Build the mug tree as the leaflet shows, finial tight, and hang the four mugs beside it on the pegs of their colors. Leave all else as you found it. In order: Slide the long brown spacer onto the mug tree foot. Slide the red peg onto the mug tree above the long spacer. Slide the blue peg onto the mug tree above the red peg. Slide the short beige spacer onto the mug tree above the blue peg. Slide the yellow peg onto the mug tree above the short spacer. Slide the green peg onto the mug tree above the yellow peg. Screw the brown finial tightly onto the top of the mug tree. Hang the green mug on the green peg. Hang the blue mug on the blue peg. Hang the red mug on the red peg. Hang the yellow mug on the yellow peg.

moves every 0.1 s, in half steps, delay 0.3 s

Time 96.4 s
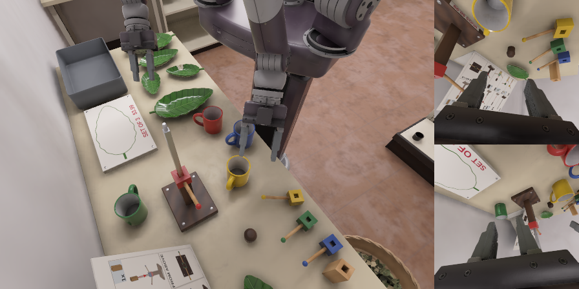C556 R444619388504571430600499505035e447509430 L526628323484575436597498474066e520518351

L590540443502534499500
R501498502 L590540443502534499500
L588542444502534499500
L586540445503534498500
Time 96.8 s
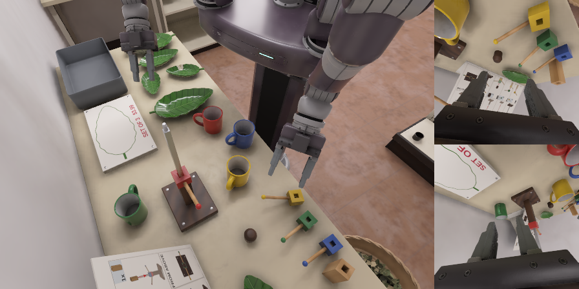C556 R445618388504571430600500505035e446509430 L543638312470577444587498451066e555529321

L587540447503534498500
L587540447502534496500
L584540449502534496500
L578536455502530496500
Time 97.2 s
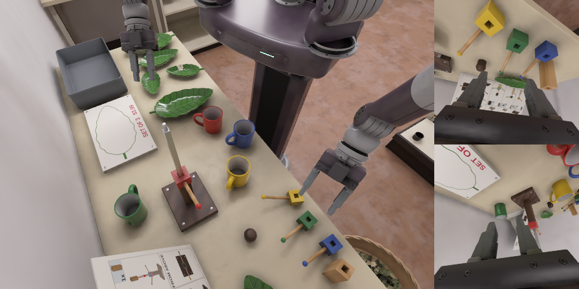C556 R445618388504571430600500505035e446509430 L561647300457578454572499431066e589534316

L560528468502522496500
L537518481502516496500
L516506491
L503500498500502500500
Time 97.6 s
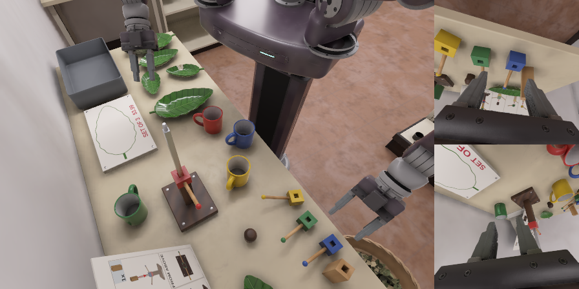C556 R445618388504571430600500505035e446509430 L580656287448579468552500414066e606543315

hold
L498496504
L495498503
L484512500
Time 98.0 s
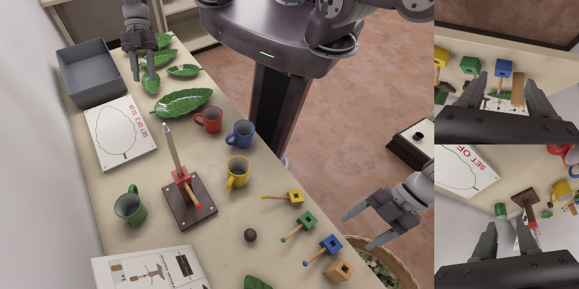C556 R445618388504571430600500505035e446509430 L584658285447580472547500412066e607544315

L470528496
L457542490
L455550487498500501500
L464546486
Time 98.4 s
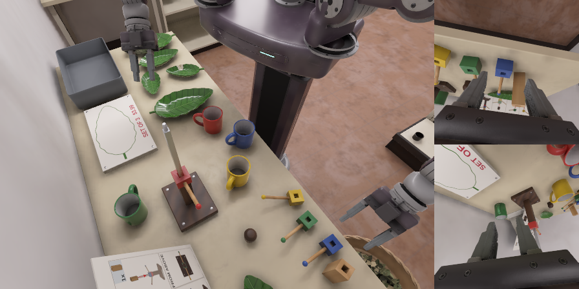C556 R445618388504571430600500505035e446509430 L582659285447580472548500412066e607545314

L475534489
L484520493
L491512496
hold
